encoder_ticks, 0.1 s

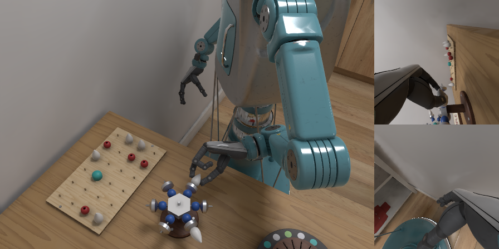R joints -19 26 -16 72 82 -28 4, 195 -227 562, -16 77 -61, 78 -28 -56, 96, tips 15 -12 123, 21 106 124, 4 106 125. L joints 10 71 -97 125 -79 -95 72, 252 360 838, 65 60 -46, -75 56 -35, 8, tips 15 -31 125, 15 -63 125, 6 -43 74. Torso joints 317. Base. Camera 333 858 1598, -7 -67 -74, -99 10 0
1836,2349,1871,2866,2981,1727,2088,96,15,-12,123,21,106,124,4,106,125,2160,2858,947,3469,1148,966,2869,8,15,-31,125,15,-63,125,6,-43,74,317,0,0,2048

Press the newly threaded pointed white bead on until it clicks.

1837,2349,1870,2866,2981,1727,2089,96,15,-12,123,21,106,124,4,106,125,2161,2861,948,3468,1149,969,2873,3,15,-32,124,15,-58,125,6,-43,74,317,0,0,2048
